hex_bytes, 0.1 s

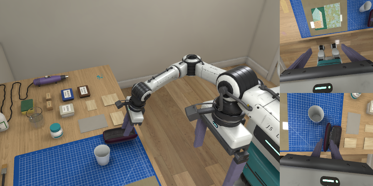R -60 863 797, -28 96 8, -25 -16 95, 31. L 193 550 395, 0 100 0, -34 0 94, 128. Camera 985, 1 63 78, 100 -1 0

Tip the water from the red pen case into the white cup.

7FD7F3851800800800CF9800800800800800800000
